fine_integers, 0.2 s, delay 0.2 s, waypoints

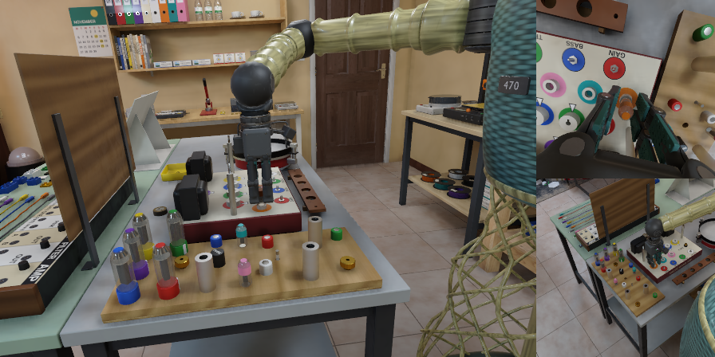R 624 -154 91, -1 0 -100, 7 100 0, 29. Base. Camera 658 527 361, -7 -94 -33, -99 10 -6
62396,-15384,9107,-1048,-31339,65,2855,0,0,0

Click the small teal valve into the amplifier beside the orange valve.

62654,-15002,15028,-1131,-31354,120,2853,1,0,-8
